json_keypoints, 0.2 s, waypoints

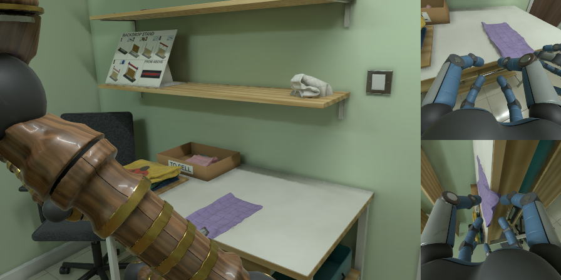R 631 -77 10, 94 23 -24, -33 65 -69, 64, tips 0 -42 179, 42 0 180, 0 42 179, -42 0 179. L 619 122 47, 86 -38 -35, -3 -71 70, 49, tips 0 34 179, 35 0 179, 0 -34 179, -35 0 179. Base. Camera -99 -731 617, 76 59 -28, 61 -79 -4
{"right": {"points": [517.7, -104.0, 38.0, 644.9, -104.1, 38.6, 617.2, -49.6, -19.6], "thumb": [0.0, -42.2, 178.9], "index": [41.7, 0.2, 179.5], "middle": [0.0, 41.8, 179.4], "ring": [-41.8, 0.1, 179.3]}, "left": {"points": [516.6, 167.9, 88.7, 618.2, 97.5, 71.0, 620.4, 146.9, 22.5], "thumb": [0.0, 34.3, 178.9], "index": [34.8, 0.0, 179.0], "middle": [0.1, -34.5, 179.2], "ring": [-34.7, 0.0, 179.2]}, "base": [0.0, 0.0, 0.000]}

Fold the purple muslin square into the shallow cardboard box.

{"right": {"points": [515.7, -101.6, 33.4, 642.9, -105.0, 33.9, 616.6, -49.9, -24.3], "thumb": [0.0, -42.3, 178.9], "index": [41.8, 0.2, 179.5], "middle": [0.0, 41.9, 179.4], "ring": [-41.9, 0.1, 179.3]}, "left": {"points": [512.9, 167.3, 81.5, 613.7, 95.9, 63.2, 617.9, 147.2, 16.9], "thumb": [0.0, 34.4, 178.8], "index": [35.0, 0.0, 179.0], "middle": [0.1, -34.7, 179.1], "ring": [-34.1, 0.0, 179.1]}, "base": [-0.1, -0.1, 0.000]}
